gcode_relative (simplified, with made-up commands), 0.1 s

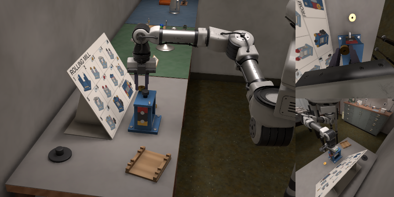R 758 -205 148, 0 0 -100, -91 -42 0, 27. Base. Camera 227 910 788, 36 -79 -49, -91 -42 1

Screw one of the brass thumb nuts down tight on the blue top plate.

G91 G1 X0.0 Y0.0 Z0.0 A0.0 B-0.1 C-11.5 S0.3
